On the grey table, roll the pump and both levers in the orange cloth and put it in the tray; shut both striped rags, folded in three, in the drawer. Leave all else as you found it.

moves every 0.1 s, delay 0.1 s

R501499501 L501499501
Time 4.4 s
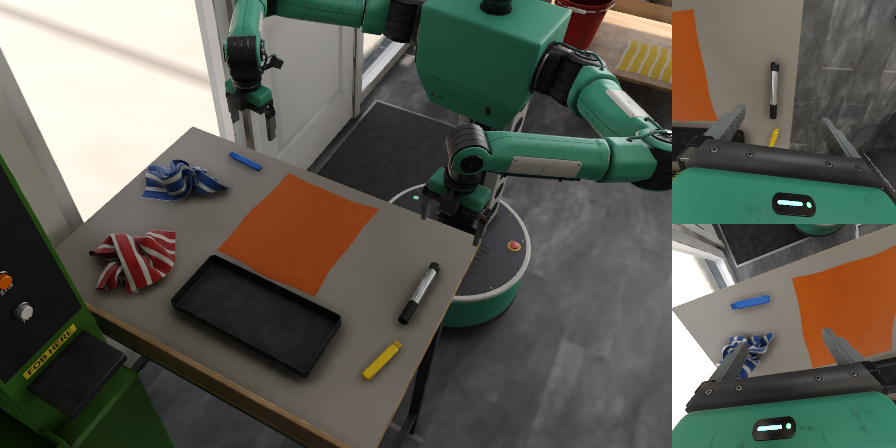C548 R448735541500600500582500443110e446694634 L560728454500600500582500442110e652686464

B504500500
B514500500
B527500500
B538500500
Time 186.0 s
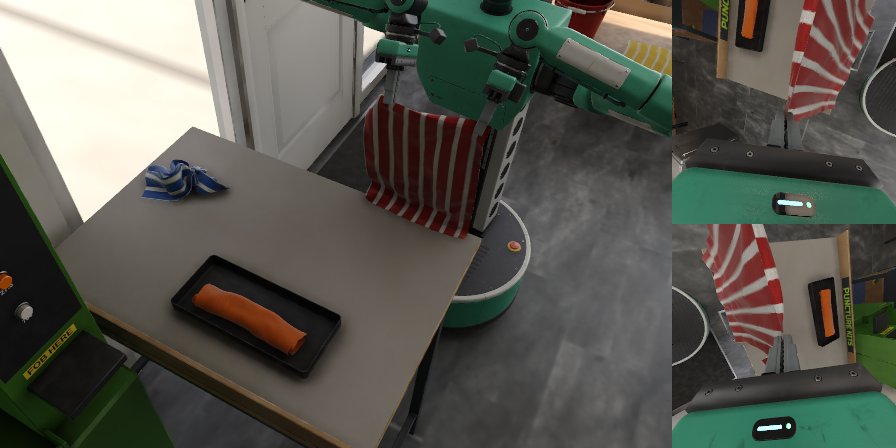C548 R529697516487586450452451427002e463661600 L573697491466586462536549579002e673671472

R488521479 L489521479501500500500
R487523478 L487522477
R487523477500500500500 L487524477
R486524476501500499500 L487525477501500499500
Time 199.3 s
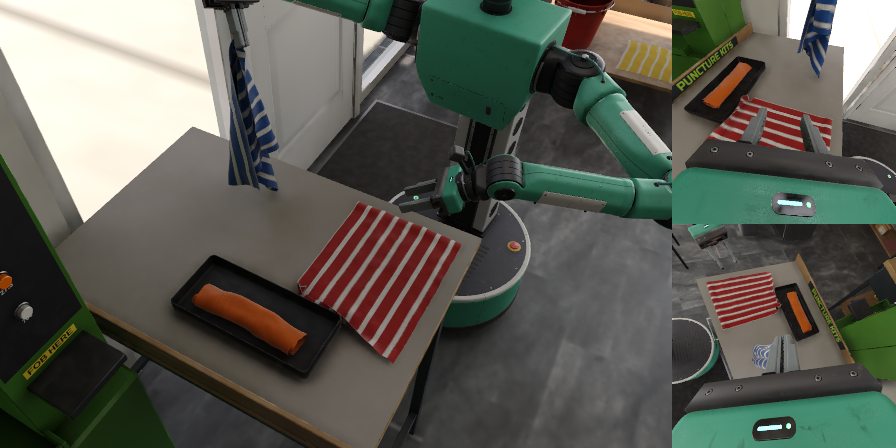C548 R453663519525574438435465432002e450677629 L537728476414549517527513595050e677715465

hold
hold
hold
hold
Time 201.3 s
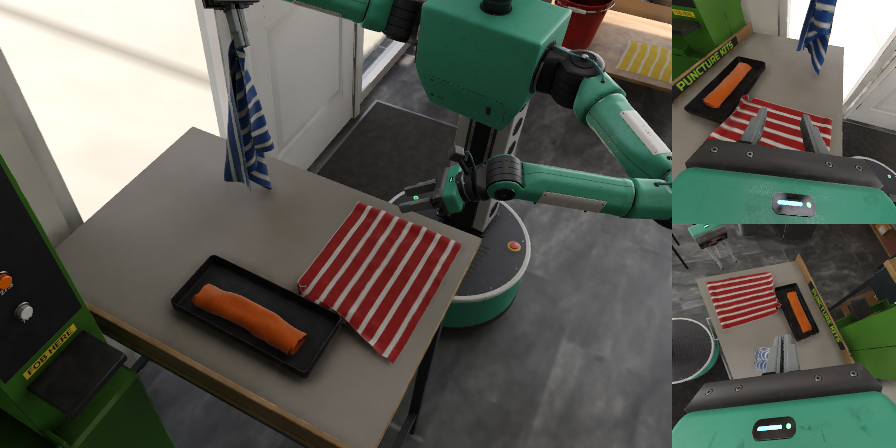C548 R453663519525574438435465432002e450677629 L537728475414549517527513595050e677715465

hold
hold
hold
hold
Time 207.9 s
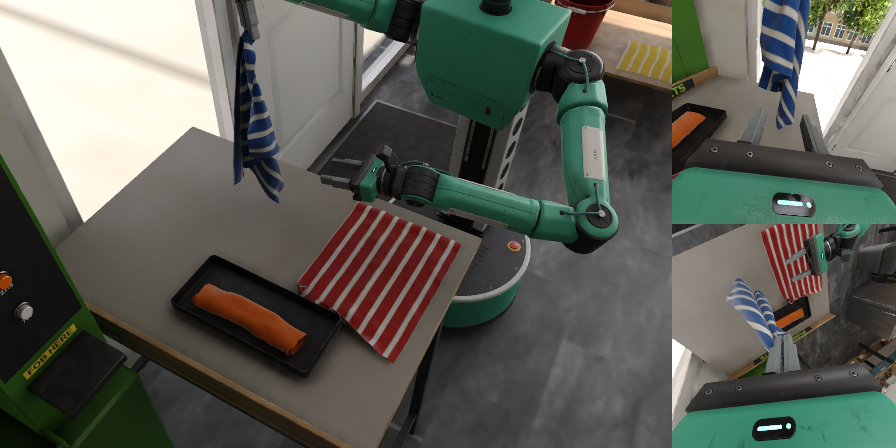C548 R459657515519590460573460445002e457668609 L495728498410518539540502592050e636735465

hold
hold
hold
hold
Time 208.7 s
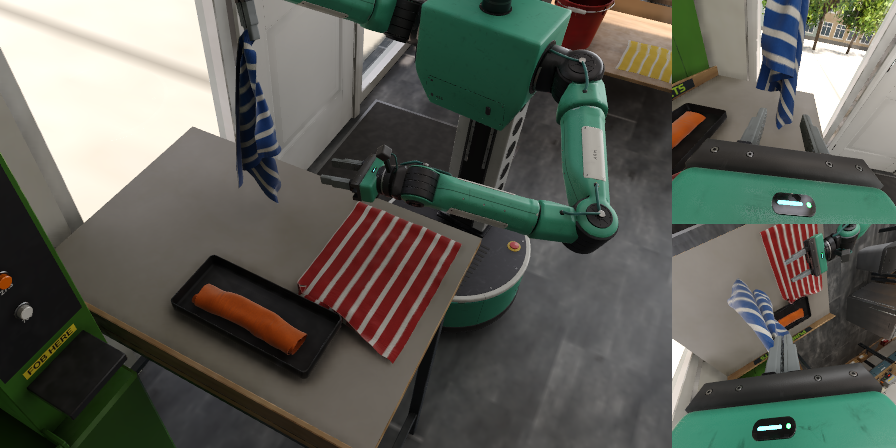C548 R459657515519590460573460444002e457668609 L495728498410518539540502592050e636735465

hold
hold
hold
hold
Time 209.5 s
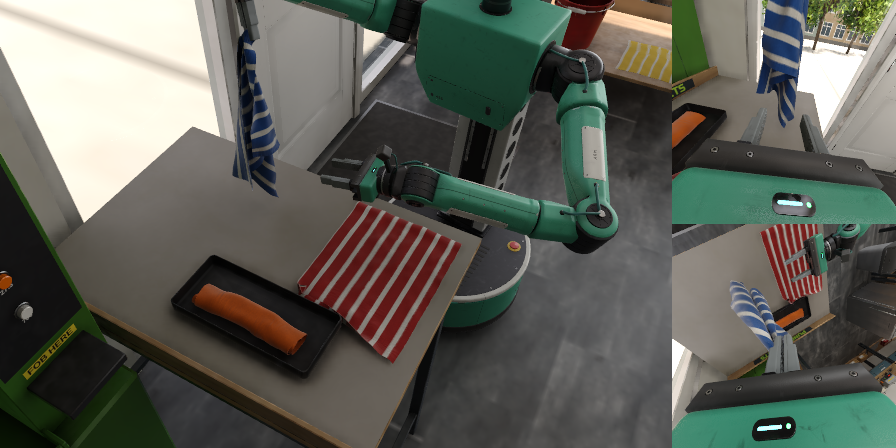C548 R459657515519590460573460444002e457668609 L495728498410518539540502592050e636735465

hold
hold
hold
hold
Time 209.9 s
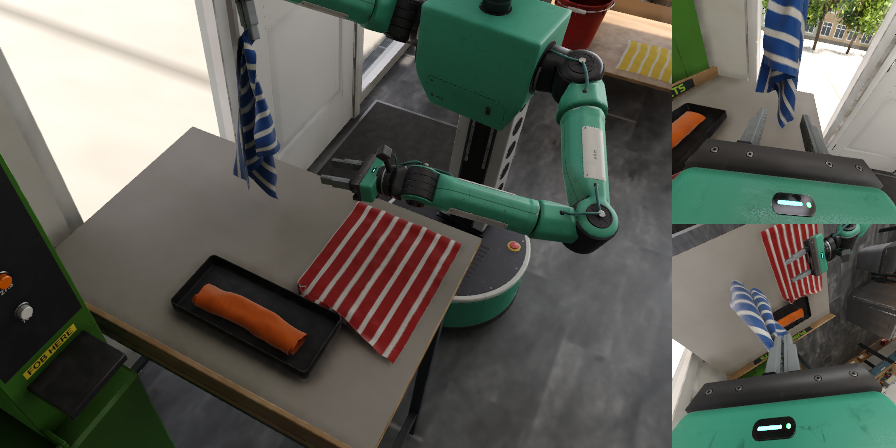C548 R459657515519590460573460444002e457668609 L495728498410518539540502592050e636735465

hold
hold
hold
hold
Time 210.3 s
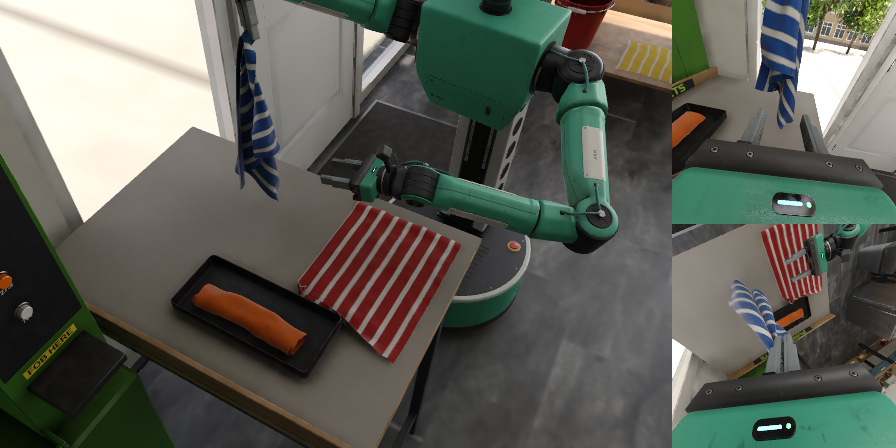C548 R459657515519590460573460444002e457668609 L495728498410518539540502592050e636735465

hold
hold
hold
hold
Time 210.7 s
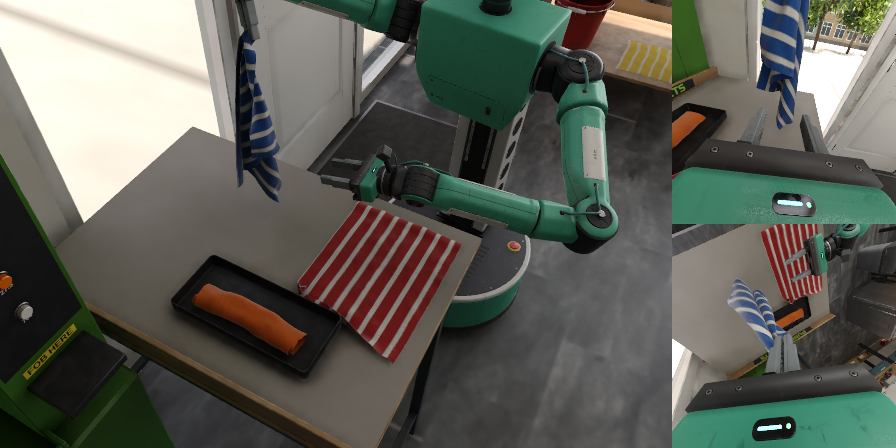C548 R459657515519590460573460444002e457668609 L495728498410518539540502592050e636735465

hold
hold
hold
hold
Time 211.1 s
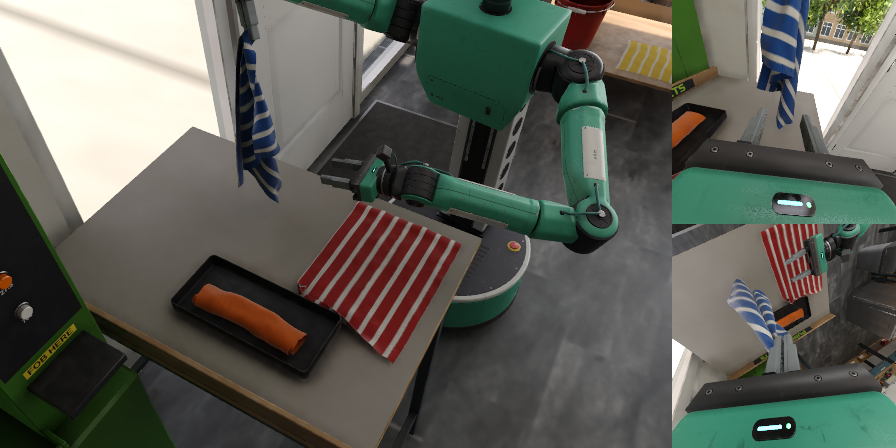C548 R459657515519590460573460444002e457668609 L495728498410518539540502592050e636735465

hold
hold
hold
hold
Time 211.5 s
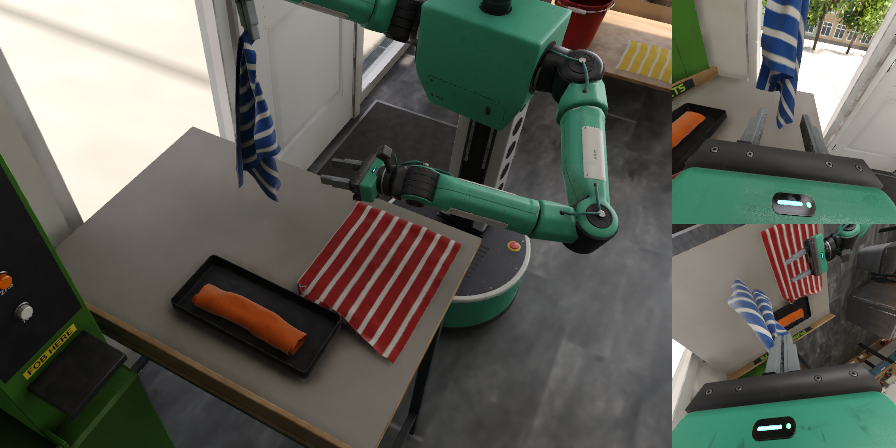C548 R459657515519590460573460444002e457668609 L495728498410518539540502592050e636735465

hold
hold
hold
hold
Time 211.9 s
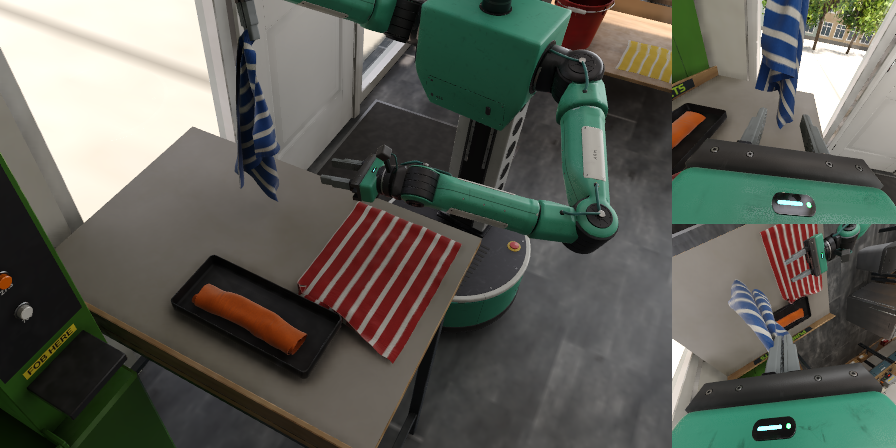C548 R459657515519590460573460444002e457668609 L495728498410518539540502592050e636735465

hold
hold
hold
hold
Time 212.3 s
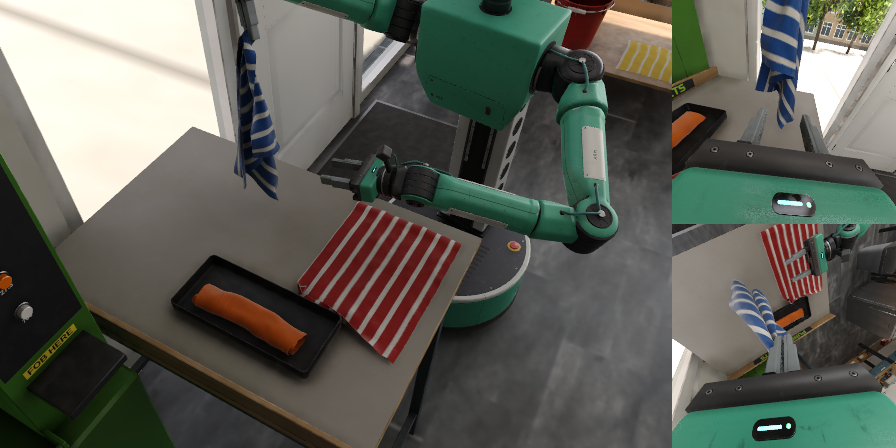C548 R459657515519590460573460444002e457668609 L495728498410518539540502592050e636735465

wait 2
R501498501 L501499501500500501500
R501496501 L500497502500499505500
R502493501 L499496503499497508497
R502489501 L499495504498495511500
R502487501 L498494505498494514500
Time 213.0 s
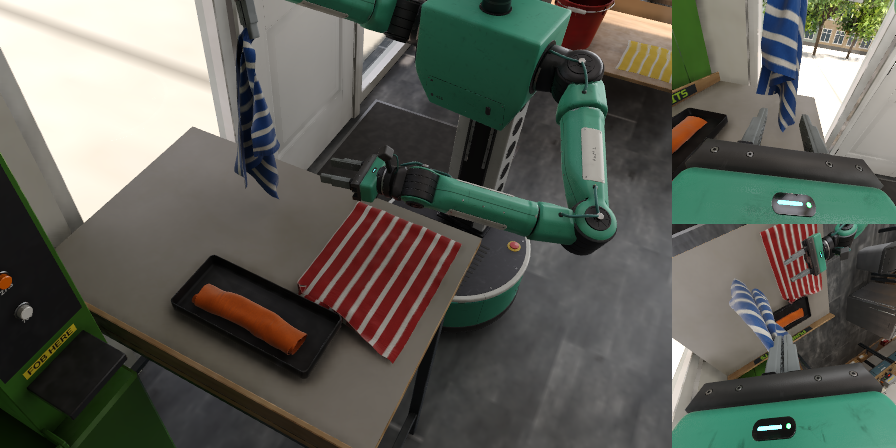C548 R459655516519590460573460444002e458666608 L495727499407511536537506593047e637738466

R502487500 L498493507498494515500e499506502
R501488500 L497492508498493514496e495473493
R501488501 L497491508498492515500e493454489
R501487502 L497491506499491515500e488470495
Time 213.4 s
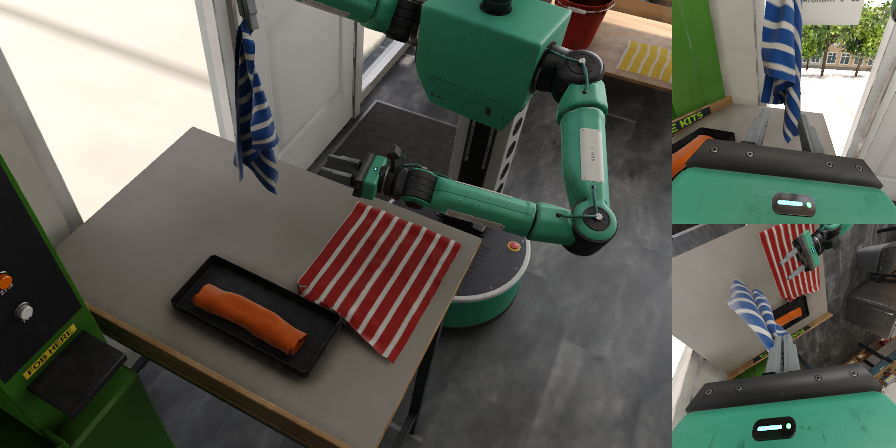C548 R459650515519590460573460444002e460663606 L493725501404492527525515596043e636728463

R501486501 L497491507500491515500e484498502
R502486500 L496491506500490515496e483512505
R502488500 L495492506500490514500
R502488501 L494491505500489514500
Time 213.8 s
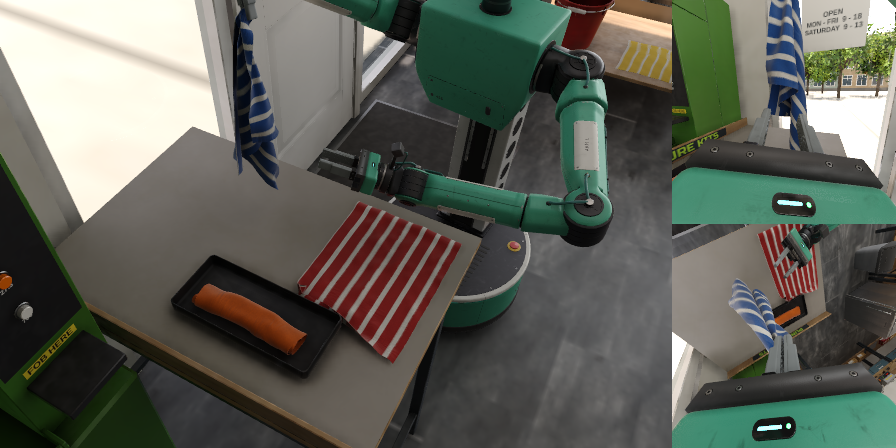C548 R459645515519590460573460445002e463659604 L491722504405471514508520598039e629730465

R502489501 L491491504501489514500
R502489501 L489491504502489513497
R501490501 L486489503502488513500
R501490501 L485488502503488513500
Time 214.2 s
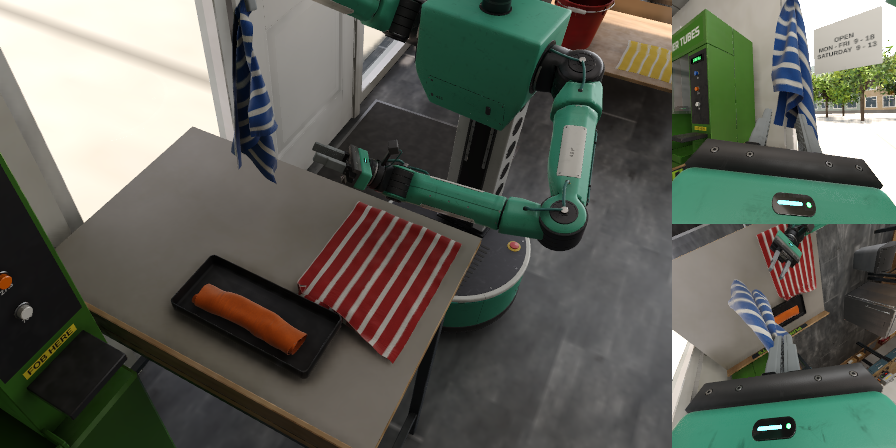C548 R459641516519590460573460444002e465656602 L486718505412452498488518598036e618739470

R502490501 L484489501504488512500e466519520
R502490501 L484490500504488511497e466515521
R502491501 L485490500504489510500
R502492500 L486491501504490508500
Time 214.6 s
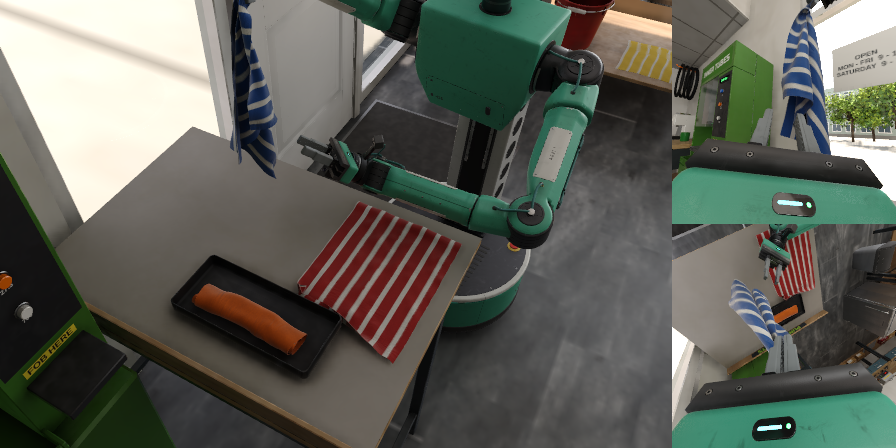C548 R459637516519590460573460445002e467654601 L479714505422440483471510595033e607745476

R502493500 L489492501504492507500
R503494500 L492494500504494505500
L496496499502496503500
L499497500501498501500
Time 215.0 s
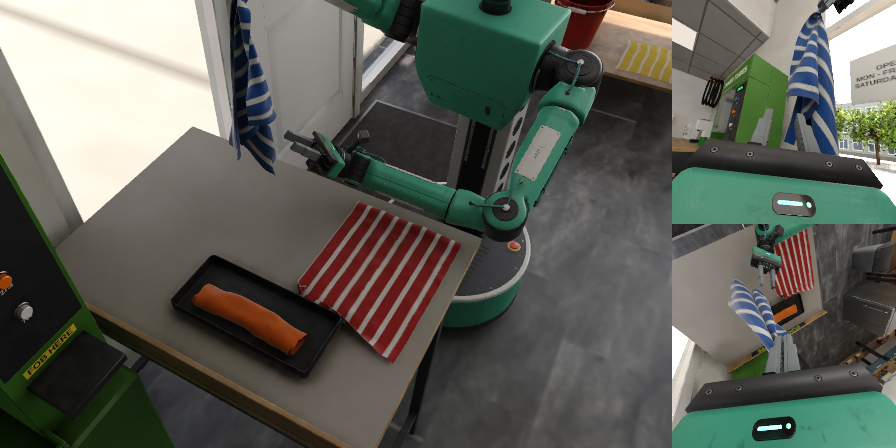C548 R459635516519590460573460445002e470652599 L473711505432434469458501591033e596749485

R502498501
L502499501
hold
hold
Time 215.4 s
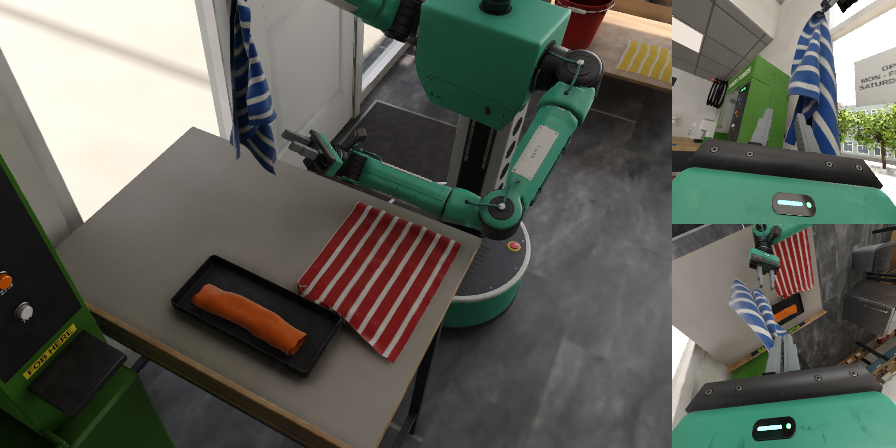C548 R459634516519590460573460445002e470652599 L473711505432433468457500590033e596749485

hold
R503500500
hold
R503499501
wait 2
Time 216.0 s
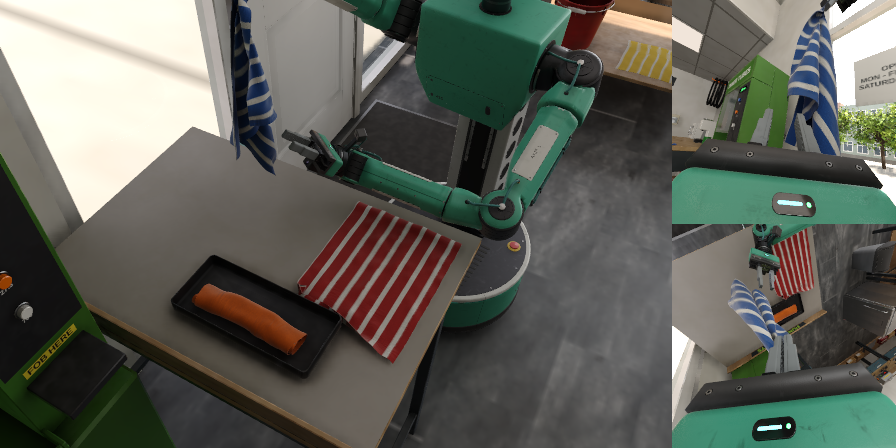C548 R459635516519590460573460445002e469652600 L473711505432433468457500590033e596750485

hold
hold
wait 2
L494491498
L486484495500500501497
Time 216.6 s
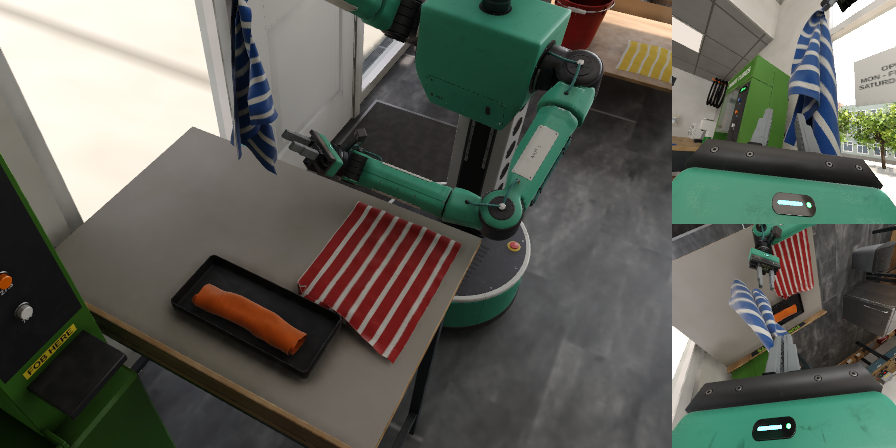C548 R460635516519590460573460445002e469652600 L472710505432433468457500590033e595749485

L479477493
L476474492
L474472492
L475473492e480476507
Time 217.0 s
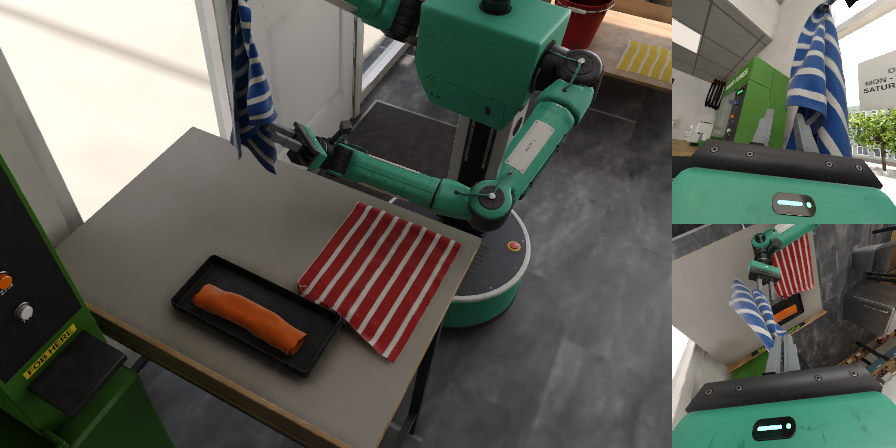C548 R459635516519590460573460445002e469652600 L461700501433433468457500591030e586742489

L480477493e482479507
L485482495500500499497
L492490497500500499497
hold
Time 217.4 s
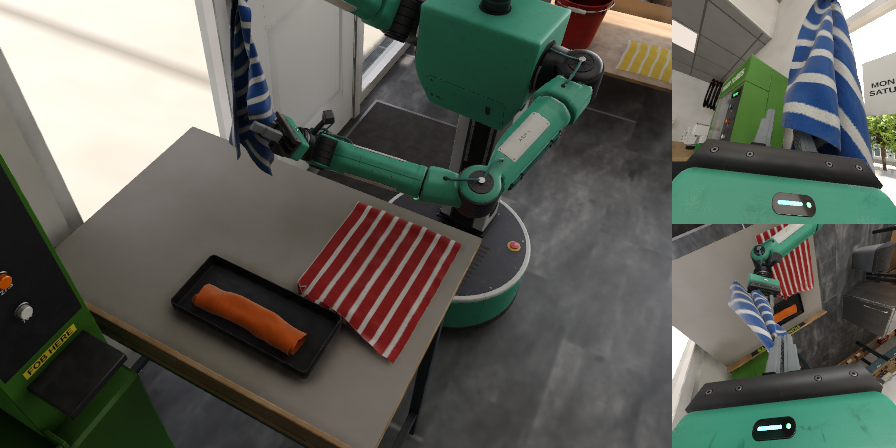C548 R459635516519590460573460445002e469652600 L454693499433433469457500591027e581736490

hold
hold
L502499501
hold
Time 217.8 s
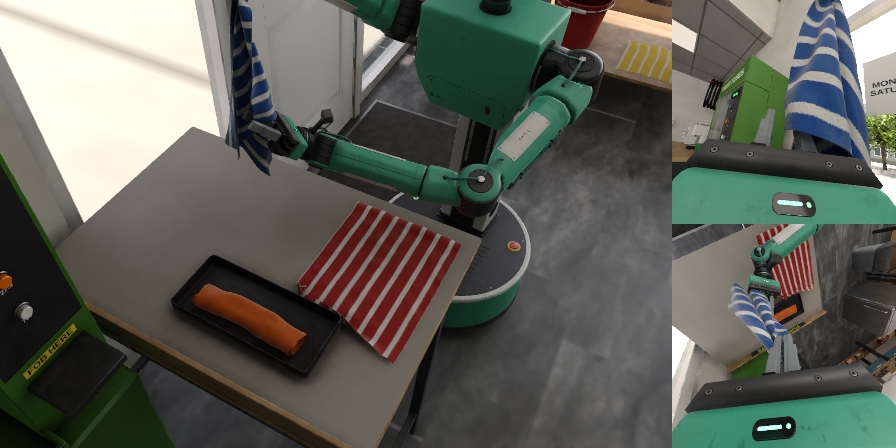C548 R460635516519590460573460445002e469652600 L454692499433433468457500590027e581735491

hold
hold
hold
hold
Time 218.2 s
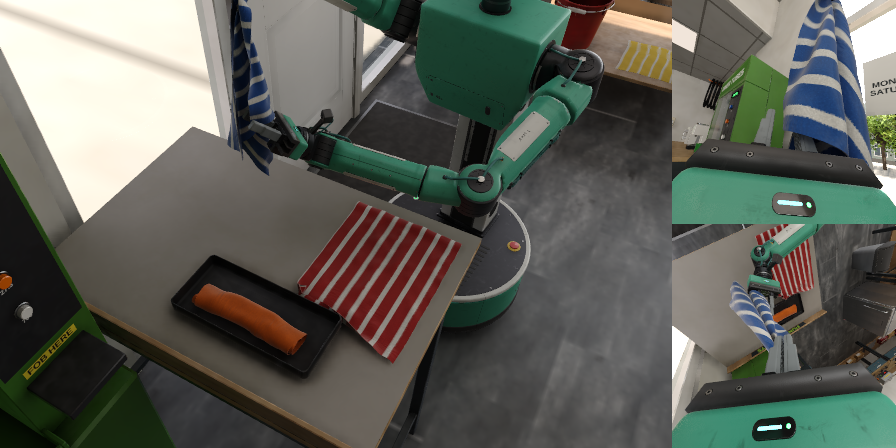C548 R459635516519590460573460445002e469652600 L454692499432433468457500590027e581735491

L503498500
hold
hold
hold
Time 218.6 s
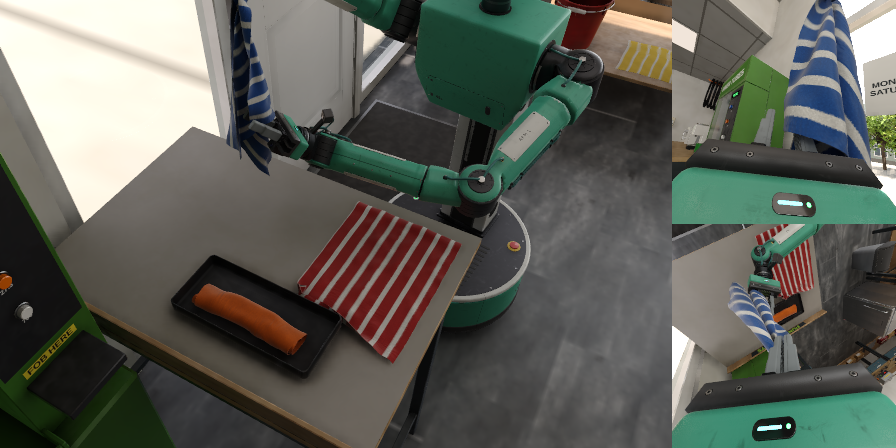C548 R459635516519590460573460445002e469652600 L454692499432433468457500590027e581735490

hold
hold
hold
hold
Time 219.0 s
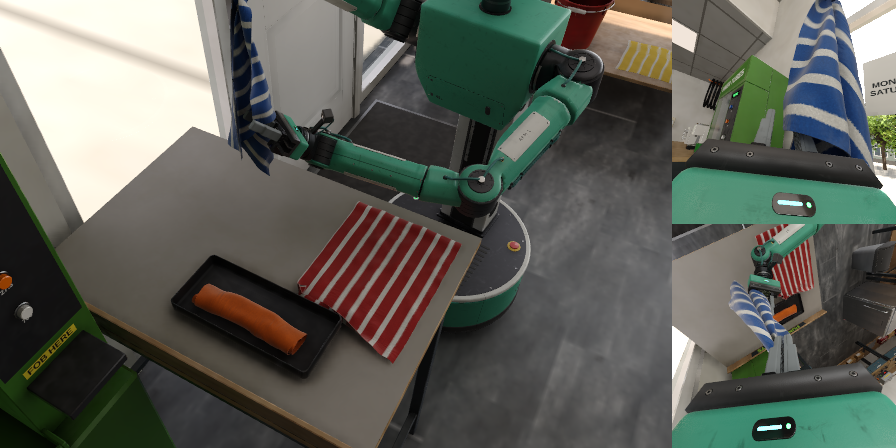C548 R459635516519590460573460445002e469652600 L454692499432433468457500590027e581735490

hold
hold
hold
hold
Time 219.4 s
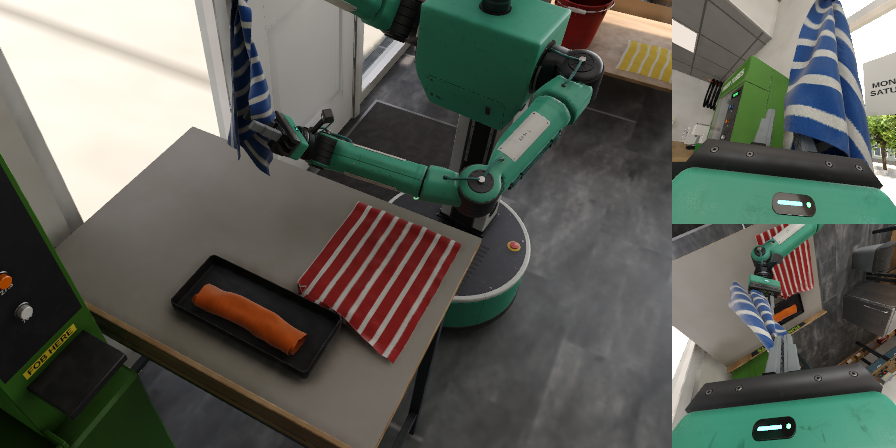C548 R459635516519590460573460445002e469652600 L454692499432433468457500590027e581735490

hold
hold
hold
hold
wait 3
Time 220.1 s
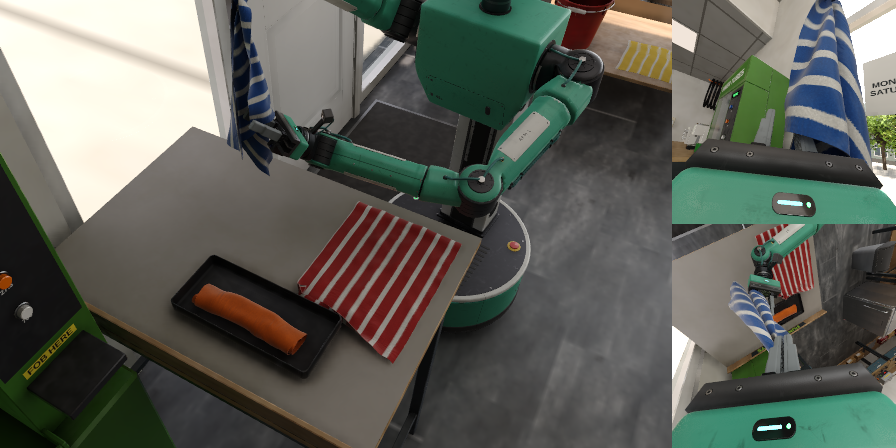C548 R459635516519590460573460445002e469652600 L454692499432433468457500590027e581735490

hold
hold
hold
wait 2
L502499500500500500473
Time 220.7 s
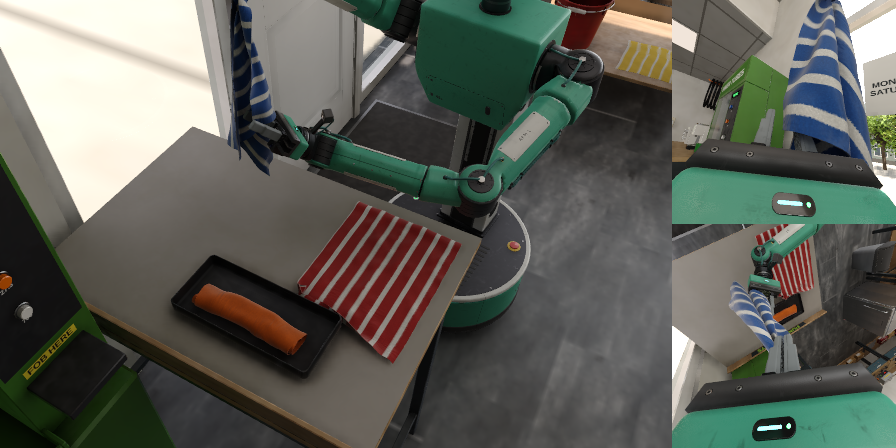C548 R459635516519590460573460445002e469652600 L454692499432433468457500590027e581735490

hold
hold
hold
hold
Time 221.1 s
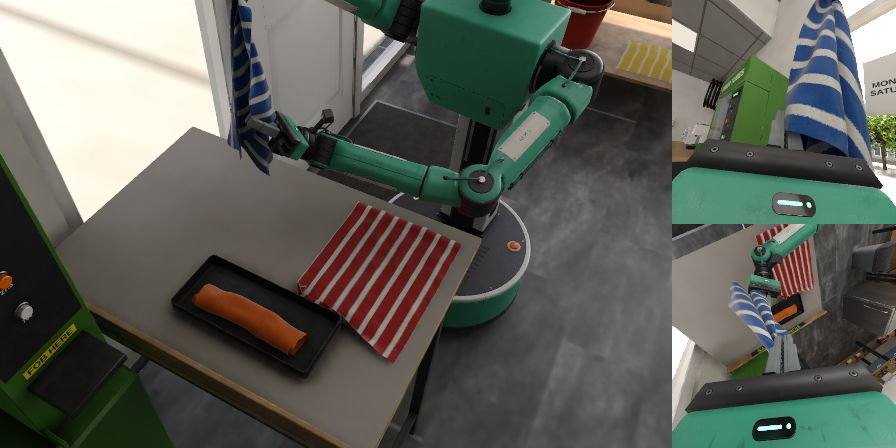C548 R459635516519590460573460445002e469652600 L454692499432433468457500590002e581735490

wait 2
R501502503e498502505 L507501502499502498500
R499506507499501501500e493502512 L512503503498503495500
R498508510e491504517 L517504503497504492500
R498509512500501502500 L520504504496505490500
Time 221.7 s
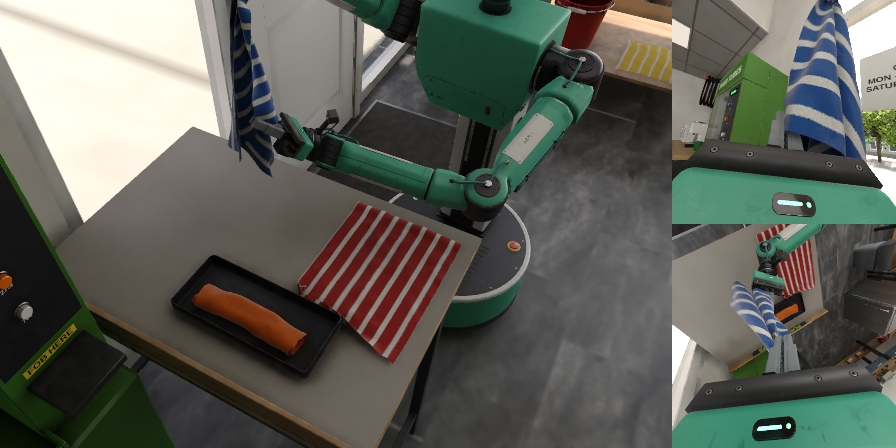C548 R458637518518589459572460444002e467653605 L458694500427438472461505592002e587735485

R497510512500501502500 L521504504496505489500
R497510511500501502500 L520503504496505489500
R496510511500501502500 L518501504497505490500
R497509511500501502500 L518500504497504490500
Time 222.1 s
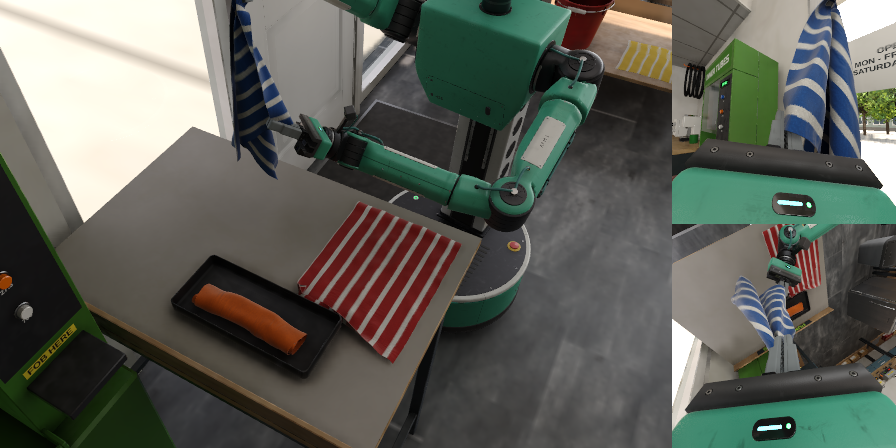C548 R456642523514590459573462443002e462657612 L466696501416449481469516594002e598732476

R498509511500501501500 L517499505497504490500
R498509511500501501500 L517498505498504490500
R497509510500501502500 L516499505498504490500
R497509510500501502500 L516499505498504489500
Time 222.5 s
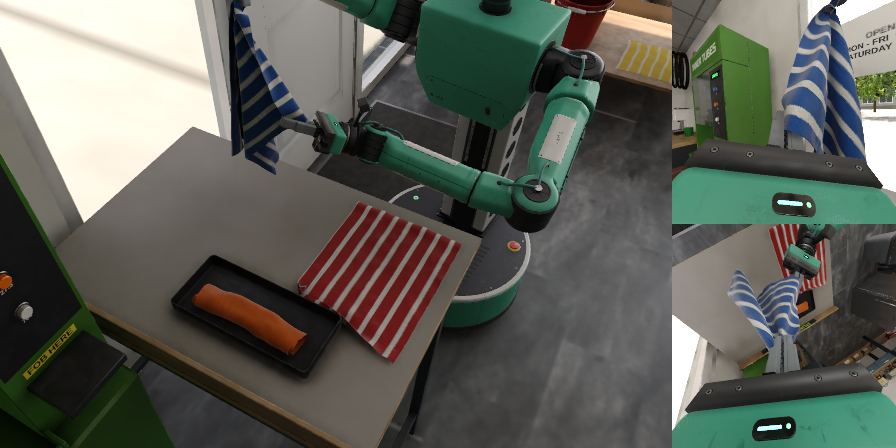C548 R454646527512590458572463441002e459660618 L473696503408462487477523595002e607723470

R497509510500501502500 L516497504498504489500
R497508511500501502500 L515496505498504489500
R497508511500502502500 L514495506498503489500
R498509511 L514494506499503489500
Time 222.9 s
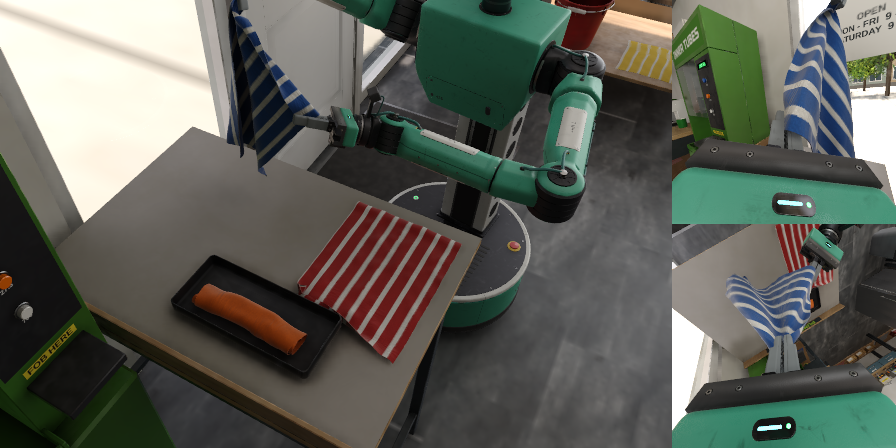C548 R452650531509590458572465440002e457663622 L478696505403476492485528595002e613712467

R497509511500501501500 L514493506499503489500
R497509510500501502500 L513493506499503489500
R497509510500501502500 L513493507499502489500
R497509510499501502500 L513492507499502489500
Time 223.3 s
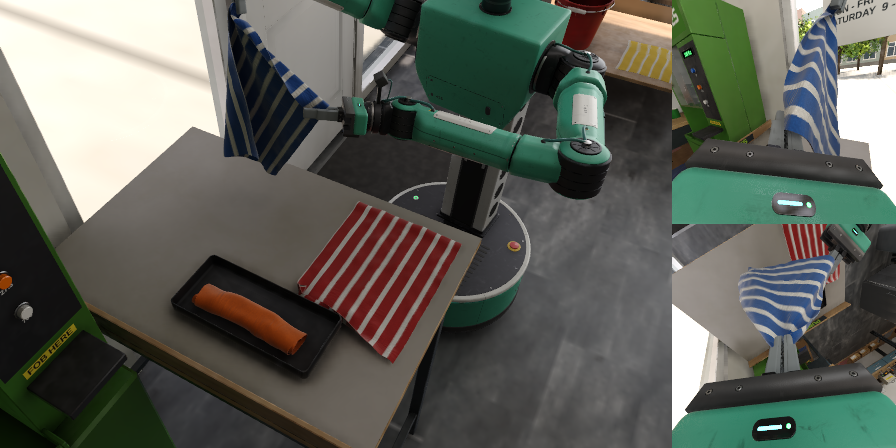C548 R450655536506590458572467439002e454667629 L484693507400493496495531595002e621689466

R497508511499501502500 L512492507498502488500
R497508511500501502500 L512491507499502488500
R498508511 L511490508499501488500
R497509510500501502500 L510490508499501488500
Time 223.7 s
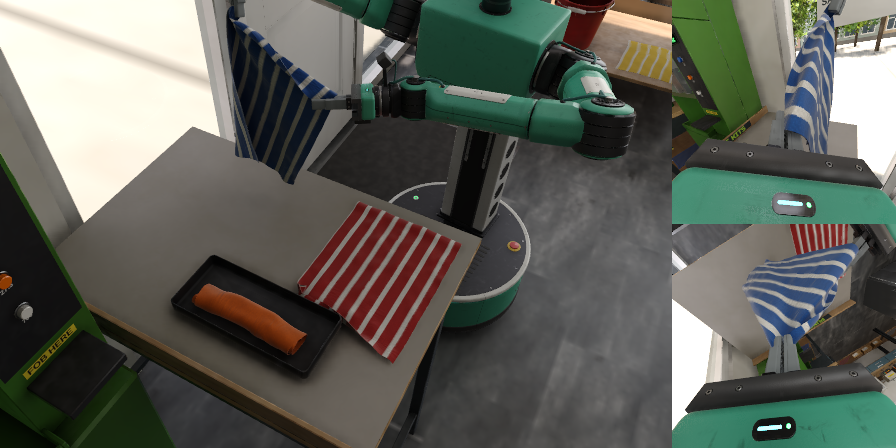C548 R448658540503590457572468438002e453670633 L488691510400508499501533594002e625673470

R497509510 L509489509499501488500
R497509511500501502500 L509489510499501488500
R497508511500502502500 L508489510499500488500
R497509511 L508488510499500488500
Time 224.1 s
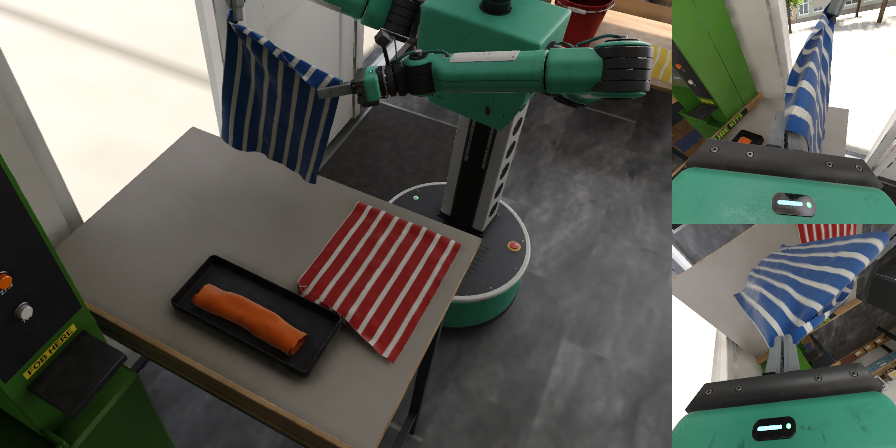C548 R446663544500590457571469437002e451674638 L491687513403526499508533594002e629650482

R497509510500501502500e499506513 L508488511499500488500
R497509511499501502500 L507488511499500487500
R497508511499501502500 L506487512499499487500
R496510512500501502500 L505485513499499487500e482457615
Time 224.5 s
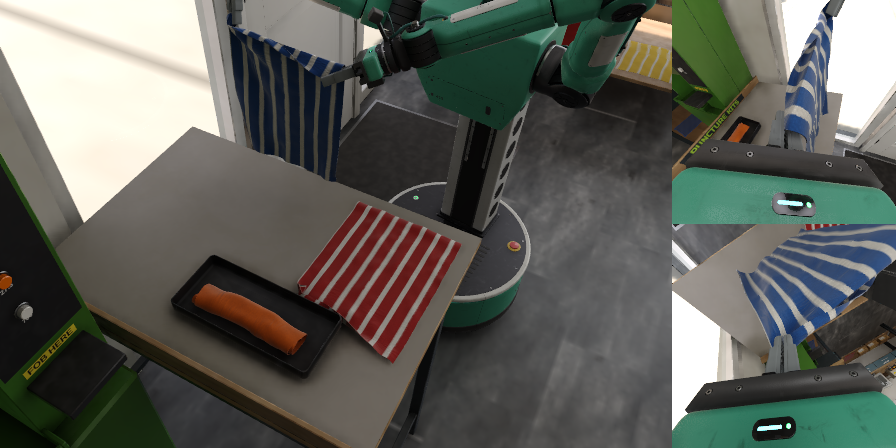C548 R444668549497590456571470436002e451678646 L494681518411545498514532594002e628619521

R496510512500501502500 L504484513499498487500e481475602
R496509511500502502500 L504484512499498487500e487491564
R497507508 L505488510499499489500e495498523
R499506505500501502500 L505490506499498491500e500500499
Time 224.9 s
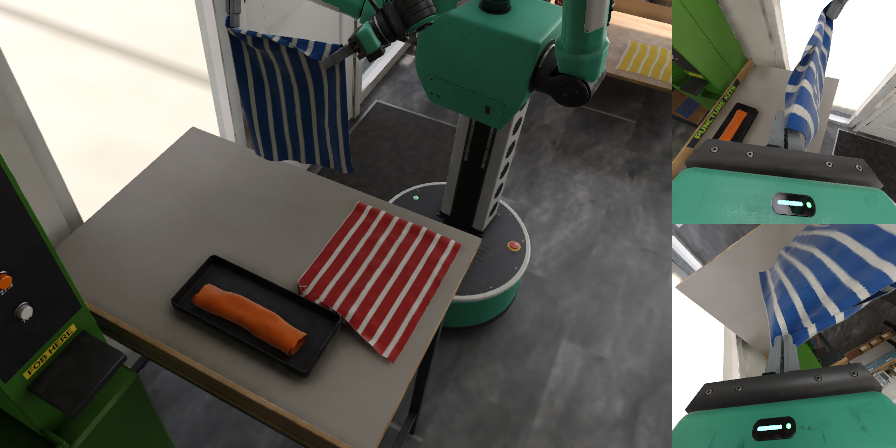C548 R442672554495589455570471435002e450681650 L494675524420560495518530594002e623612551

R500504504 L504492502499498495500e501501491
L503495501500499498500
L502498502
hold
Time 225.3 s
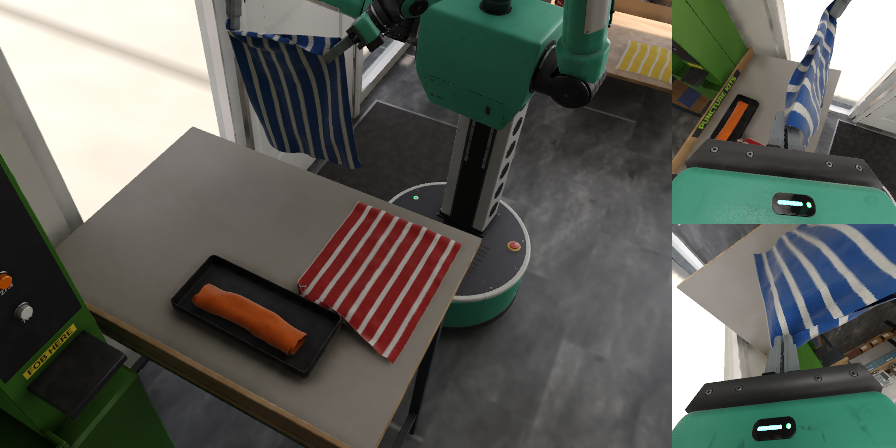C548 R442674554494589455571472435002e450682652 L495673524424565493517530594002e624612550

hold
R500498500
hold
hold
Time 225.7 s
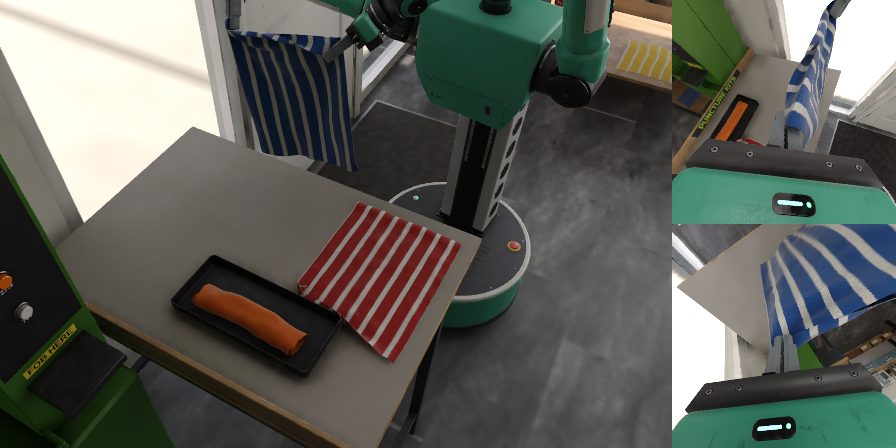C548 R441673554494589455571472435002e450682652 L495673524424565493517530594002e624612550

hold
hold
hold
hold
